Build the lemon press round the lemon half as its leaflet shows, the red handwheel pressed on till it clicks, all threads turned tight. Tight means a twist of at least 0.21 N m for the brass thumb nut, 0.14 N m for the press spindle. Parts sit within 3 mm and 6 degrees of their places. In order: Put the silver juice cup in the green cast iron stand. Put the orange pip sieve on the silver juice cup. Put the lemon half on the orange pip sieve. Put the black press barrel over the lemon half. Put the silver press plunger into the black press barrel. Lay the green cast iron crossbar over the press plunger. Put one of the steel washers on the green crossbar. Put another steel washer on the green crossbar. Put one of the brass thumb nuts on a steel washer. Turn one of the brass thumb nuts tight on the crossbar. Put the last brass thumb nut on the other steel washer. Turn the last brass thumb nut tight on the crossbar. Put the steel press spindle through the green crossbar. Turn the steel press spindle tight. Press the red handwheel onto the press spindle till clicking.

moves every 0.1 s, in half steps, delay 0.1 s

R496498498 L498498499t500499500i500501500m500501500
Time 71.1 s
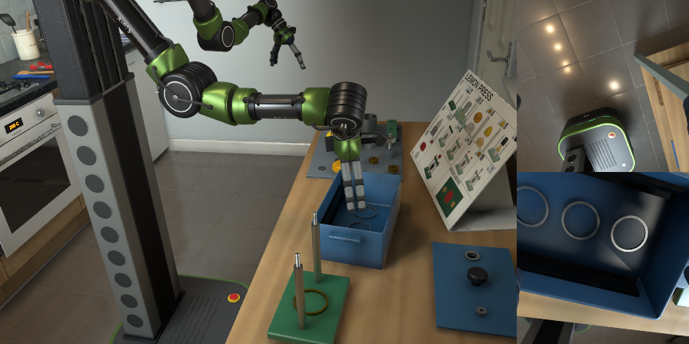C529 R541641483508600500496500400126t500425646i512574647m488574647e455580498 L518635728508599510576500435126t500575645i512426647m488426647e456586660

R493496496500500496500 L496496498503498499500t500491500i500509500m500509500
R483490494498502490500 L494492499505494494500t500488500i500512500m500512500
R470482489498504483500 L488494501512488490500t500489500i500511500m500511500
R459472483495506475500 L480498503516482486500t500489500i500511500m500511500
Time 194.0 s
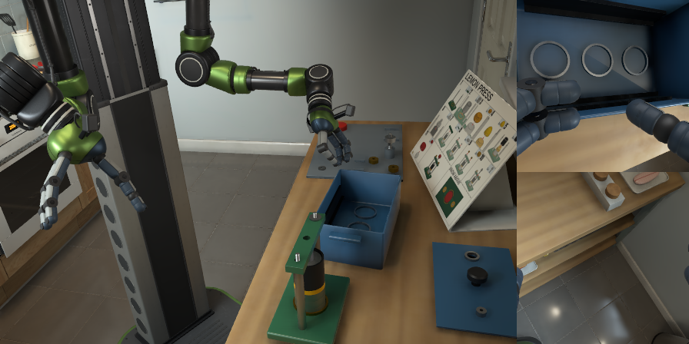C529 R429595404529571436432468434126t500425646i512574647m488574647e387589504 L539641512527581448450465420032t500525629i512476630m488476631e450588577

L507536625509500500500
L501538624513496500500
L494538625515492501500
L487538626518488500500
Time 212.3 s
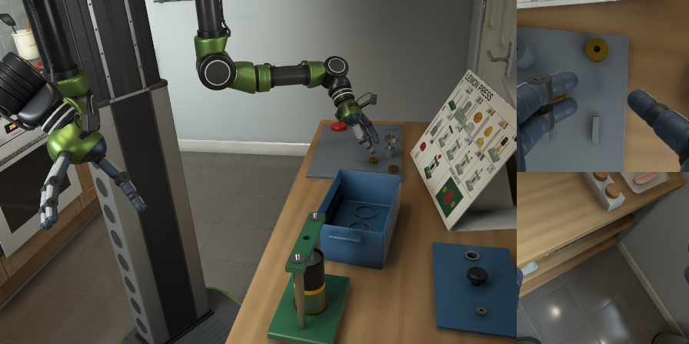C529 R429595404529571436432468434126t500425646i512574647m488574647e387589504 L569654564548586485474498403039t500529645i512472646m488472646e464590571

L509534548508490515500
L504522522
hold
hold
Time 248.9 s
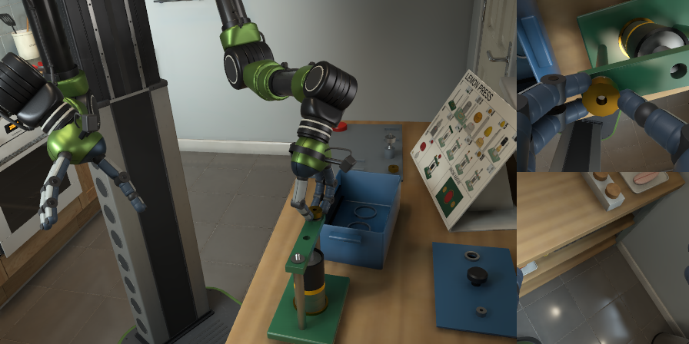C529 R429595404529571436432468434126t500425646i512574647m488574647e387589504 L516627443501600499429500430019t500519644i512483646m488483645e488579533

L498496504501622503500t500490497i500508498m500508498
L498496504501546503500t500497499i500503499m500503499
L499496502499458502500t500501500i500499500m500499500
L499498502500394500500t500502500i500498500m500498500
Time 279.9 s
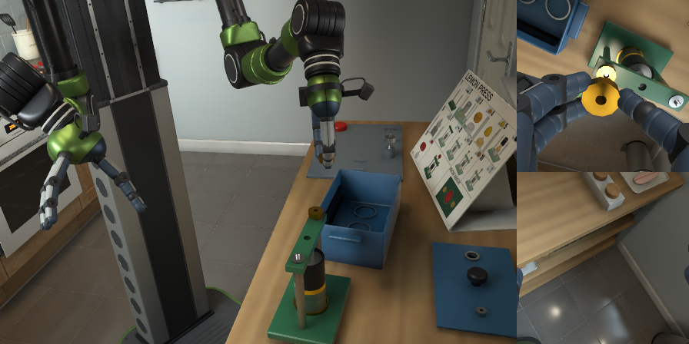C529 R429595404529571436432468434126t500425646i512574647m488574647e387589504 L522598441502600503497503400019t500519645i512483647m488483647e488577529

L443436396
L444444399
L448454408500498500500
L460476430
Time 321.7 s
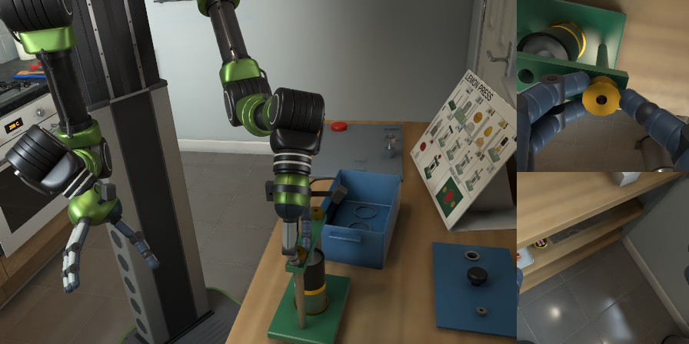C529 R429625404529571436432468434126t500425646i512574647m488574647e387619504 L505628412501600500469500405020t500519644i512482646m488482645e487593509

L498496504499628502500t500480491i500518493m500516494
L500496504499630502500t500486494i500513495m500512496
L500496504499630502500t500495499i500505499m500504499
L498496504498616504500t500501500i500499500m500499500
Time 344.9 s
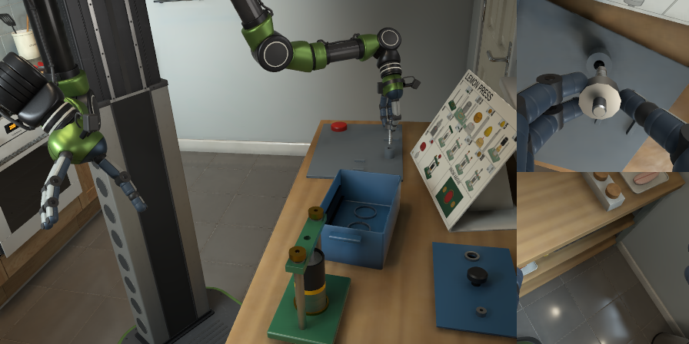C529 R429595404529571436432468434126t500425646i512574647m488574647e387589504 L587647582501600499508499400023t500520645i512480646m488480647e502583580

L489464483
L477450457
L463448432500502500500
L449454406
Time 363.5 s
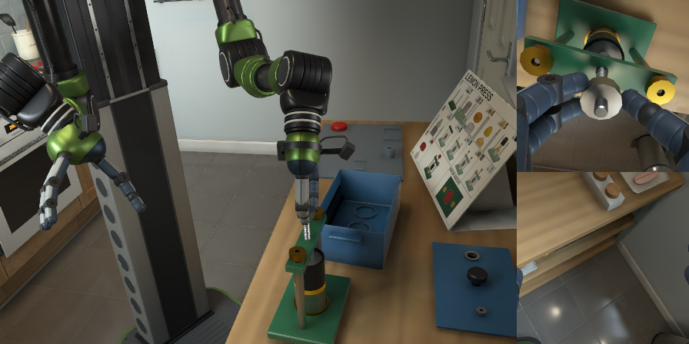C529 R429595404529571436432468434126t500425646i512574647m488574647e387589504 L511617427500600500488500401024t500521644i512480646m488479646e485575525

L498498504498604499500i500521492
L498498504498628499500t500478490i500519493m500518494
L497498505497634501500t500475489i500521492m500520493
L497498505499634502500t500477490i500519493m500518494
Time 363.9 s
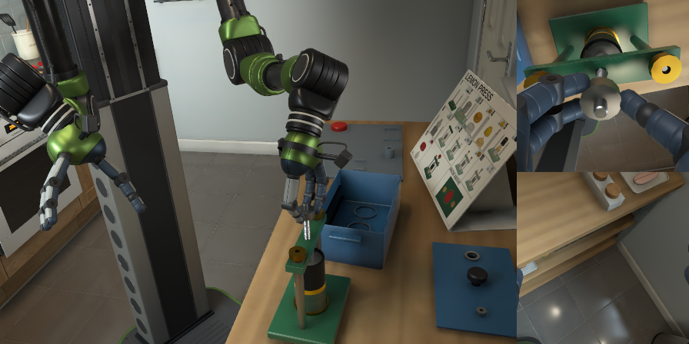C529 R429595404529571436432468434126t500425646i512574647m488574647e387589504 L511617427501600500436500423022t500520643i512482646m488480645e488573522

L497498505499632502500t500480492i500516494m500515495
L497496505501618503500t500486495i500511496m500511497
L498496504499544502500t500495499i500504499m500504499
L498496504499458502500t500501500i500499500m500499500
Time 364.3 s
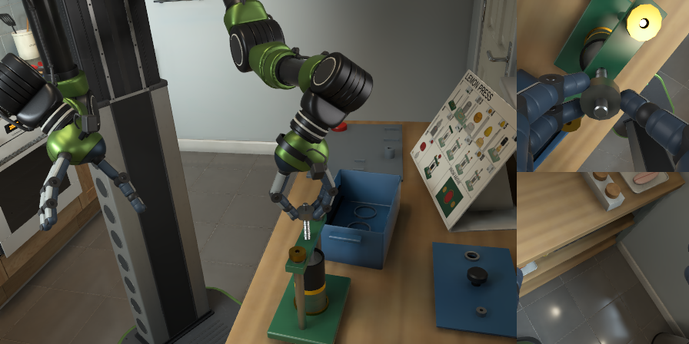C529 R429595404529571436432468434126t500425646i512574647m488574647e387589504 L511617427500600499401500489022t500520644i512481646m488480646e494563511

L501498503500394500500t500501500i500499500m500499500
L501498503500372500500
L501498503500366500500
L502498501497366501500t500502501i500499500m500499500
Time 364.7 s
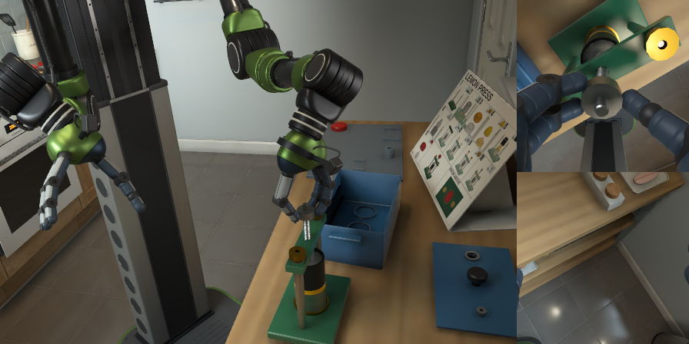C529 R429595404529571436432468434126t500425646i512574647m488574647e387589504 L511617427500600500423500436027t500523644i512479646m488479646e492568517

L503498499498366499500
L503498499496380498500t500496499i500504499m500503499
L500498500496456498500t500486495i500511497m500511497
L499498502496542498500t500476490i500519493m500519493
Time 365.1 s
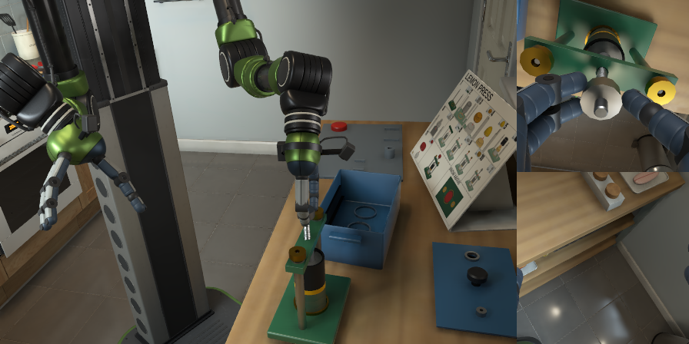C529 R429595404529571436432468434126t500425646i512574647m488574647e387589504 L511617427500600500488500401026t500523644i512480646m488479646e485575525

L498498504498606499500t500475489i500521492m500521493
L496496503500628500500t500475489i500521492
L496496503499634502500m500520493
L498496504499634502500t500477490i500518493m500518493
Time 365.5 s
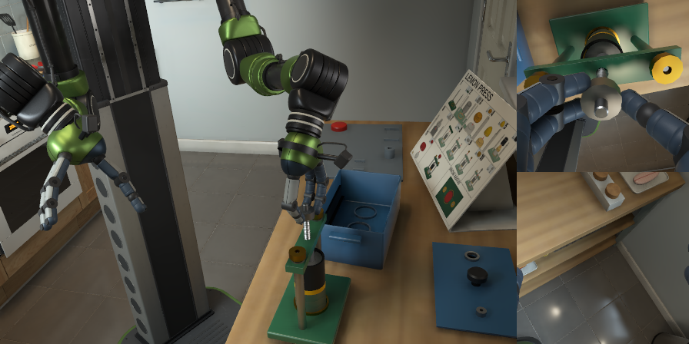C529 R429595404529571436432468434126t500425646i512574647m488574647e387589504 L511618427501600500436501423022t500520644i512482646m488481646e488573522

L497496505499634502500t500482493i500515495m500515495
L497496505499618502500t500487496i500510497m500510497
L498496504499542502500t500495499i500504499m500504499
L498496504499456502500t500501500i500499500m500499500
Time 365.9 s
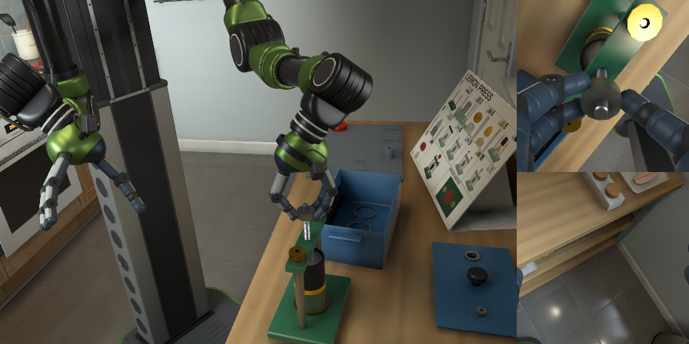C529 R429595404529571436432468434126t500425646i512574647m488574647e387589504 L511618427500600499401500489023t500521644i512482646m488481646e494563511

L499498502499394502500t500502500i500499500m500499500
L501498503499372502500
L501498503499366502500
L499498502498366499500t500500501i500497500m500499500
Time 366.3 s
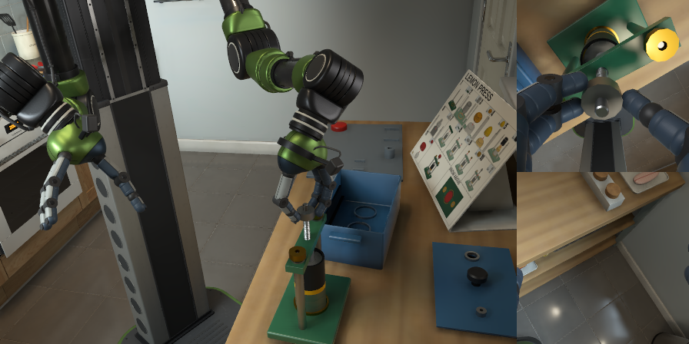C529 R429595404529571436432468434126t500425646i512574647m488574647e387589504 L511618427500600500423500436027t500524644i512480646m488479646e492568517

L500498500498366499500
L501498498498382499500t500503501i500499500m500502500
L501498498496456498500t500491497i500509498m500507498
L499498502498542499500t500480492i500518495m500516495
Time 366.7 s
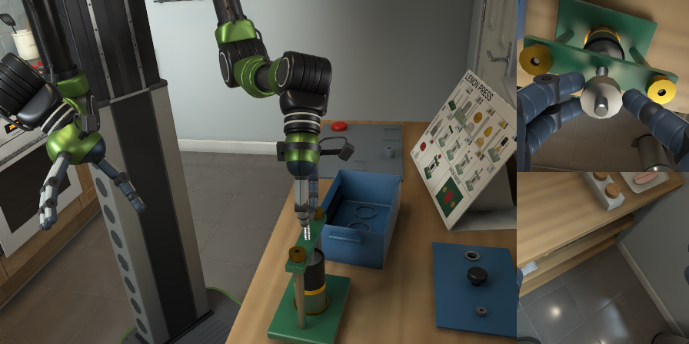C529 R429595404529571436432468434126t500425646i512574647m488574647e387589504 L511618427500600500488500401029t500525645i512478646m488479646e485575525

L500498504498604499500t500472487i500523491m500522491
L501498503498628499500t500475488m500520492
L499498502497634501500t500475489i500522492
L499496502499634502500t500482493i500516494m500515495
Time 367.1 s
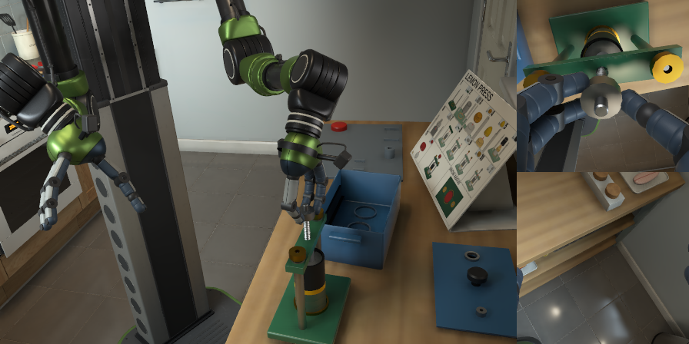C529 R429595404529571436432468434126t500425646i512574647m488574647e387589504 L511618427501600500436500423022t500520643i512481646m488482645e488573522

L498496504499634502500t500494498i500506498m500505498
L498496504499628502500t500501500i500499500m500499500
L498496504499590502500t500502500i500498500m500498500
L496496503501546503500i500499500m500499500
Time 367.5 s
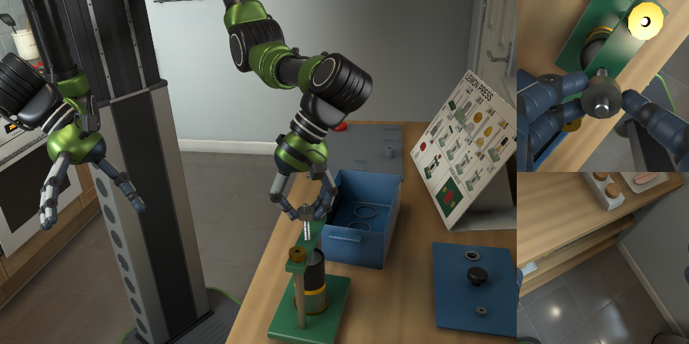C529 R429595404529571436432468434126t500425646i512574647m488574647e387589504 L511618428500600499400500496026t500523644i512479646m488480646e495560509

hold
hold
hold
L499498502500456500500t500498500
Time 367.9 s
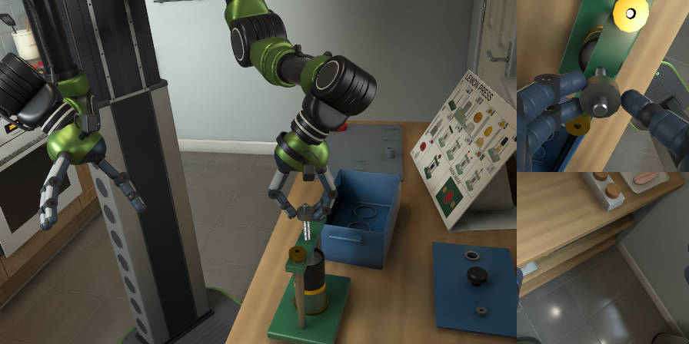C529 R429595404529571436432468434126t500425646i512574647m488574647e387589504 L511618428499600499400499502027t500523644i512478646m488479646e495559507

L500498500500408500500i500502499m500502499
L502500501500374500500m500503499
L501498503498366499500i500501500
L501498503498364499500
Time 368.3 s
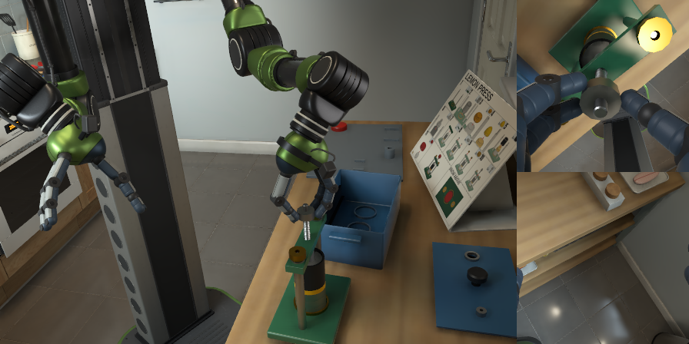C529 R429595404529571436432468434126t500425646i512574647m488574647e387589504 L511618427500600500413500452026t500522644i512479646m488478646e493566514

L501498503498364499500t500501501i500499500m500501500
L502498501498364499500t500497500i500503500m500502500
L502498501498380499500t500491498i500507498m500506499
L500498500496458498500t500482493i500514496m500513496
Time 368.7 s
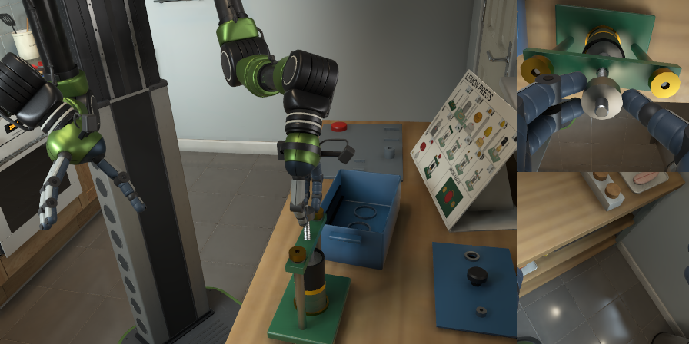C529 R429595404529571436432468434126t500425646i512574647m488574647e387589504 L511618427500600500485500401025t500522645i512480646m488479646e485575525

L499498502498544499500t500475488i500520492m500521492
L496500503498608499500t500477489
L498498504499630502500i500520492m500521492
L497498505499636502500t500478490i500519493m500520493
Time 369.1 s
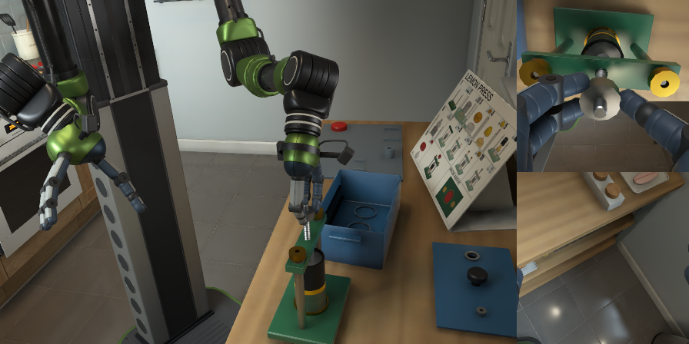C529 R429595404529571436432468434126t500425646i512574647m488574647e387589504 L511618427501600500455500411022t500520644i512481646m488480646e486574524

L497498505499636502500t500480492i500517494m500517494
L497498505499636502500t500483494i500514496m500514496
L497498505501622503500t500488496i500510497m500510497
L497498505501544503500t500496499i500503499m500504499
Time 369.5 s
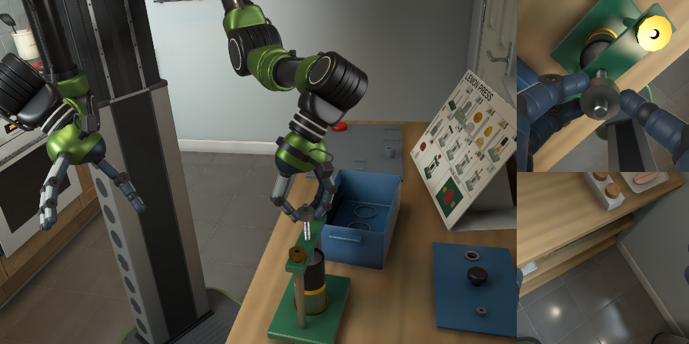C529 R429595404529571436432468434126t500425646i512574647m488574647e387589504 L511618427501600499404500473022t500520644i512481646m488480646e493566514

L498498504499456502500t500501500i500499500m500499500
L501498503499392502500t500502500i500499500m500499500
L501498503499370502500
L501498503499364502500
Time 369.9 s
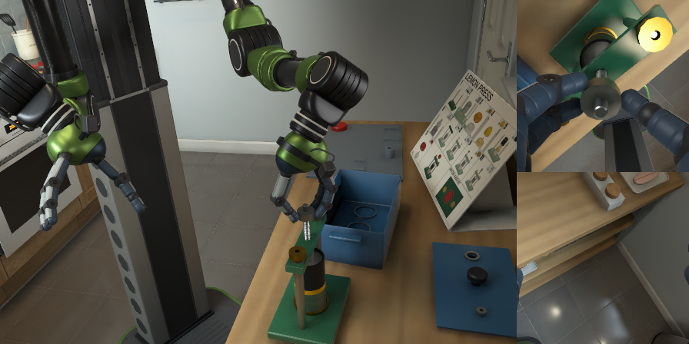C529 R429595404529571436432468434126t500425646i512574647m488574647e387589504 L511618427500600500412500452027t500523644i512480646m488478646e493566514

L499498502498362499500t500501501i500499500m500499500
L500498500498362499500i500497500
L501498498496378498500t500502501i500499501m500503501
L500496500496456498500t500491497i500507498m500507498
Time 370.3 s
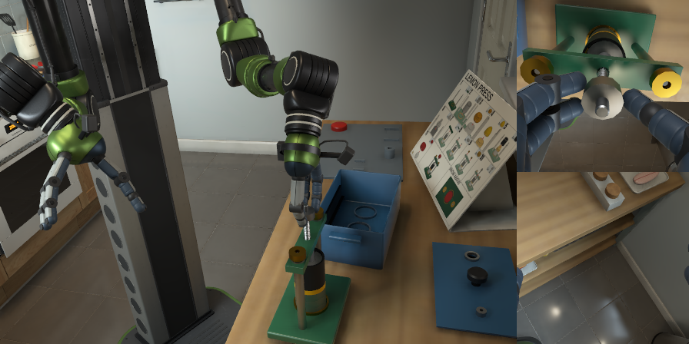C529 R429595404529571436432468434126t500425646i512574647m488574647e387589504 L511618427500600501476501403029t500524645i512478646m488478646e486574524

L499498502498544499500t500480492i500517495m500515495
L498498504498606499500t500472487i500523491m500522491
L499498502499630502500t500475488m500520492
L498496504499636502500
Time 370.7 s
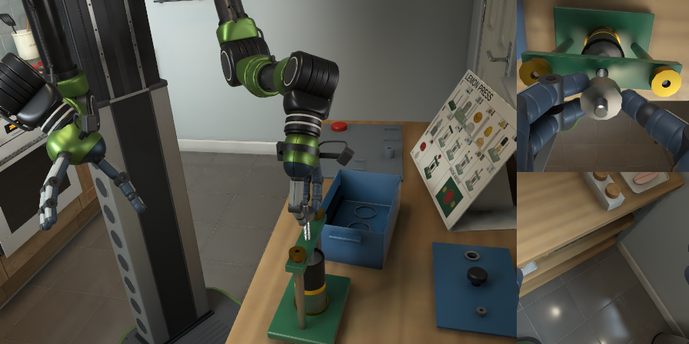C529 R429595404529571436432468434126t500425646i512574647m488574647e387589504 L511618427501600500454500411022t500520644i512481646m488481646e486574524

L498496504499636502500t500478491i500519493m500517494
L498496504499636502500t500482493i500516494m500515495
L498496504499622502500t500487496i500511497m500511497
L498496504499544502500t500496499i500504499m500504499
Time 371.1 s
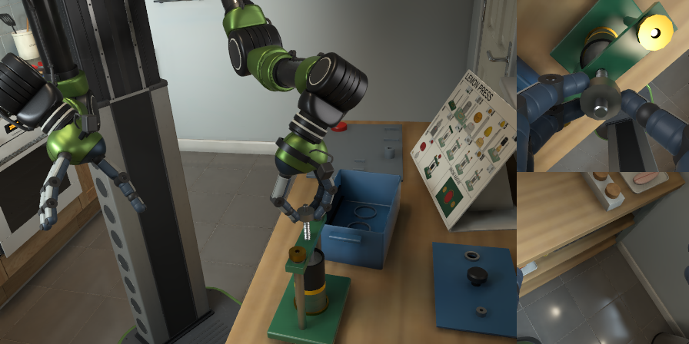C529 R429595404529571436432468434126t500425646i512574647m488574647e387589504 L511618427501600499404501473022t500520644i512481646m488481646e493566514

L499496502499456502500t500501500i500499500m500499500
L499496502499392502500t500501500i500499500m500499500
L501496503499370502500
L501498503499364502500
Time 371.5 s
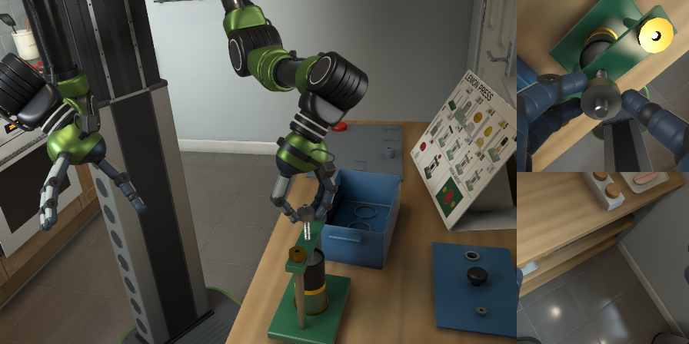C529 R429595404529571436432468434126t500425646i512574647m488574647e387589504 L511618427500600499418500443027t500523644i512479646m488478646e491569517

L501498503500364500500t500501501i500498500m500499500
L500500500498364499500i500497500
L502498501498380499500t500503501i500499500m500502500
L500498500496456498500t500491498i500508498m500508498
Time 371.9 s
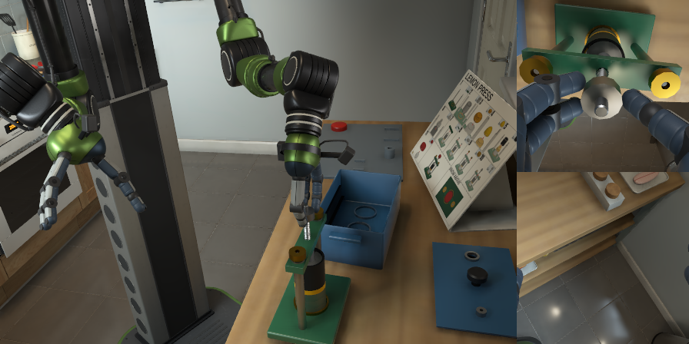C529 R429595404529571436432468434126t500425646i512574647m488574647e387589504 L511618427500600500476500403029t500524645i512478646m488478646e486574524

L499498502498544499500t500480493i500517495m500516495
L498500504498608499500t500472487i500523491m500522491
L498500504500632500500t500476488i500521492
L498498504500636500500t500477490m500520493
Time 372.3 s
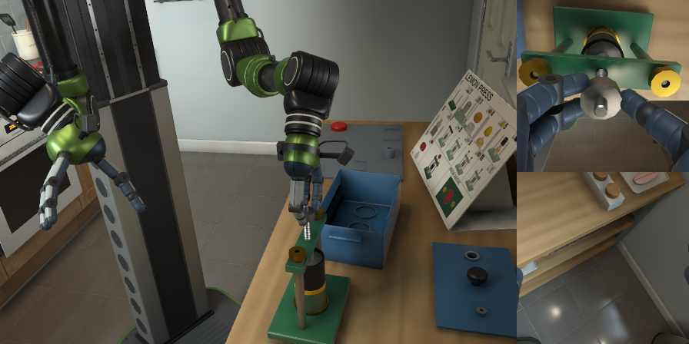C529 R429595404529571436432468434126t500425646i512574647m488574647e387589504 L511618427501600500455500411022t500520644i512481646m488481646e487574524

L497498505499636502500t500483493i500515495m500515495
L497498505499636502500t500494499i500505499m500505499
L497498505499630502500t500501500i500499500m500499500
L497498505501592503500t500502500i500498500m500498500
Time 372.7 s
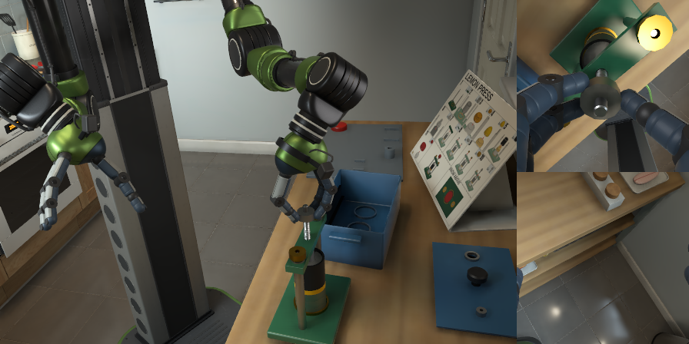C529 R429595404529571436432468434126t500425646i512574647m488574647e387589504 L511618427501600499402500483024t500521644i512480646m488480646e494563511

hold
L498498504
hold
hold
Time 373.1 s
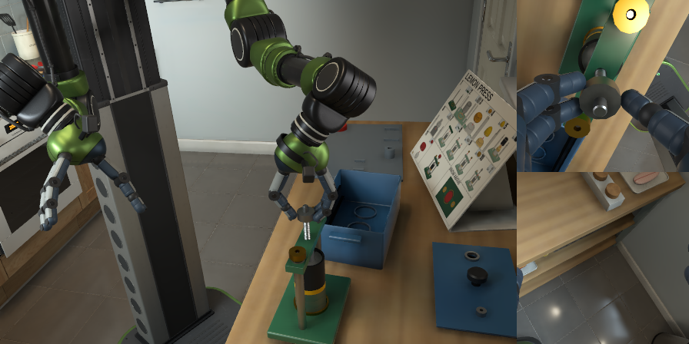C529 R429595404529571436432468434126t500425646i512574647m488574647e387589504 L511618427499600499400499503027t500523644i512478646m488478646e495559507

L501498503500454500500
L502498501500408500500
L501498503500374500500
L501496503498366499500
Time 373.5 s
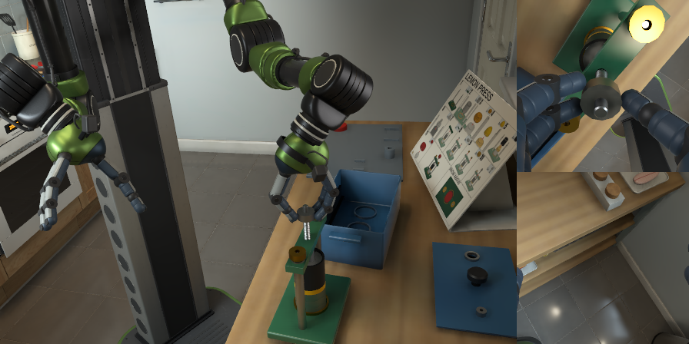C529 R429595404529571436432468434126t500425646i512574647m488574647e387589504 L511618427500600500405500470028t500523644i512478646m488478646e494563511

L501498503498366499500
L501498503497366501500t500502501i500499500m500499500
L499498502497364501500t500497500i500503500m500503500
L500498500498380499500t500490498i500508498m500508498
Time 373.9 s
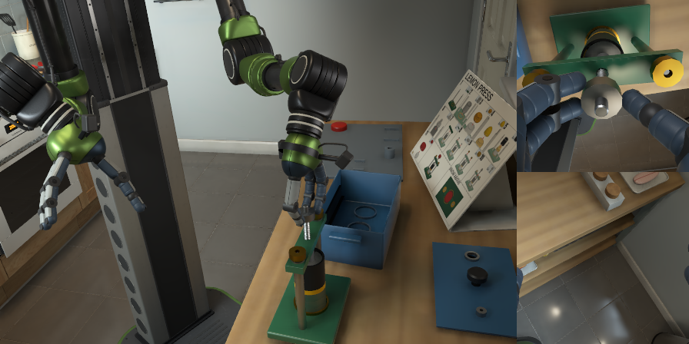C529 R429595404529571436432468434126t500425646i512574647m488574647e387589504 L511618427500600500457500410029t500524645i512478646m488478646e488573522

L500498500498456499500t500481493i500515495m500516495
L499500502498544499500t500475488i500520492m500521492
L498500504498608499500t500477489
L498498504500630500500i500521492m500521492
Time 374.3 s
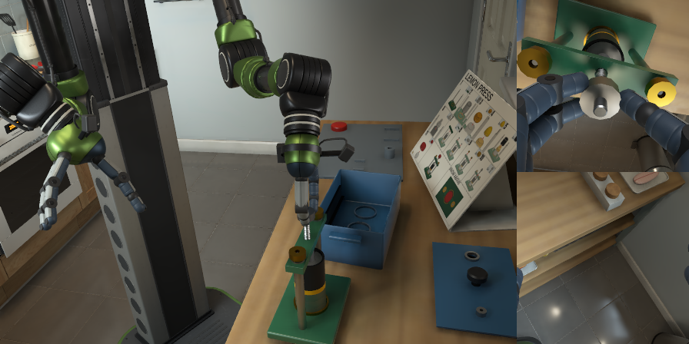C529 R429595404529571436432468434126t500425646i512574647m488574647e387589504 L511618427501600500473500404022t500520644i512481645m488480646e485575525

L497498505499636502500i500520493
L497498505499638502500t500480492i500518494m500518494
L497498505499638502500t500483493i500515495m500515495
L497498505499622502500t500488496i500510497m500510497
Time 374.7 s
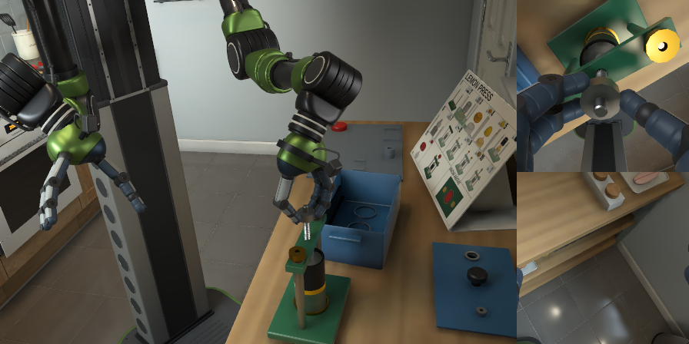C529 R429595404529571436432468434126t500425646i512574647m488574647e387589504 L511618427501600499411500454022t500520644i512481646m488480646e491568517

L498498504501546503500t500496499i500504499m500504499
L498498504501458503500t500501500i500499500m500499500
L501498503501394503500t500501500i500498500m500498500
L501498503499370502500m500499500
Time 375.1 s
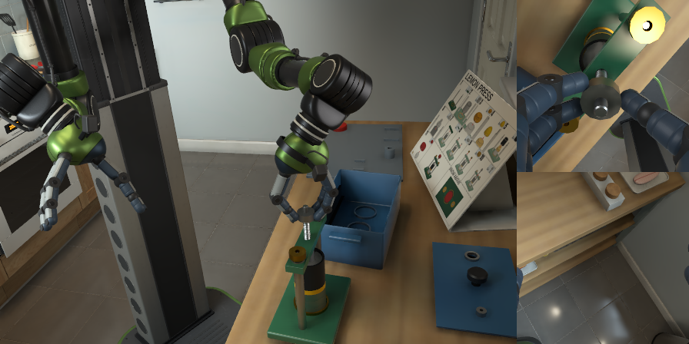C529 R429595404529571436432468434126t500425646i512574647m488574647e387589504 L511618427500600499405500470025t500522644i512480646m488479646e494563511

L501498503500364500500
L501498503498364499500t500502501
L502498501498364499500t500501501i500499500m500500501
L502498501498380499500t500502501i500502500m500503500
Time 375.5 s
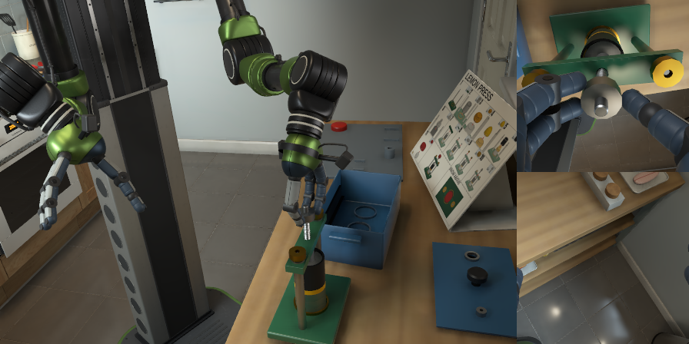C529 R429595404529571436432468434126t500425646i512574647m488574647e387589504 L511618427500600500457500410028t500524645i512479646m488478646e488573522

L499498502498456499500t500491497i500507498m500507498
L496500503498544499500t500479492i500516495m500516494
L496500503498608499500t500472487i500521492m500522491
L496498503500630500500
